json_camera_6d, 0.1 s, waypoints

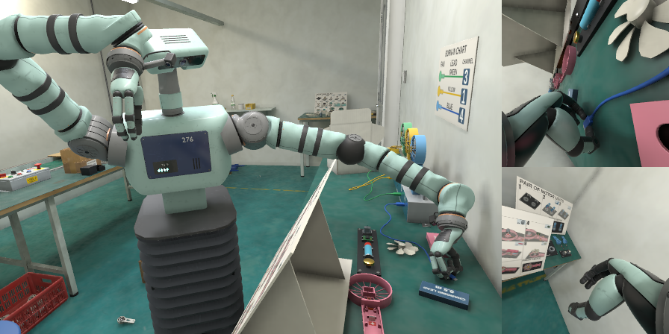R -209 -64 550, 6 96 27, 6 27 -96, 35, tips 12 15 104, 18 63 106, 4 63 105. L 480 266 730, 28 94 -17, 88 -19 43, 7, tips 15 -25 90, 15 -53 91, 6 -37 62. Base. Camera 485, -7 -96 -27
{"right": {"position": [-0.209, -0.064, 0.550], "rotation": [0.996, -0.076, 0.042, 0.061, 0.266, -0.962], "gripper": 0.035, "thumb": [0.012, 0.015, 0.104], "index": [0.018, 0.063, 0.106], "middle": [0.004, 0.063, 0.105]}, "left": {"position": [0.480, 0.266, 0.730], "rotation": [-0.378, 0.269, 0.886, 0.882, -0.187, 0.433], "gripper": 0.007, "thumb": [0.015, -0.025, 0.090], "index": [0.015, -0.053, 0.091], "middle": [0.006, -0.037, 0.062]}, "base": [0.000, 0.000, 0.000]}

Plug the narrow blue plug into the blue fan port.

{"right": {"position": [-0.209, -0.064, 0.550], "rotation": [0.995, -0.089, 0.040, 0.062, 0.269, -0.961], "gripper": 0.035, "thumb": [0.012, 0.015, 0.104], "index": [0.018, 0.062, 0.106], "middle": [0.003, 0.063, 0.105]}, "left": {"position": [0.480, 0.267, 0.731], "rotation": [-0.380, 0.265, 0.886, 0.881, -0.187, 0.434], "gripper": 0.004, "thumb": [0.015, -0.026, 0.091], "index": [0.015, -0.049, 0.091], "middle": [0.006, -0.037, 0.061]}, "base": [0.000, -0.001, -0.002]}
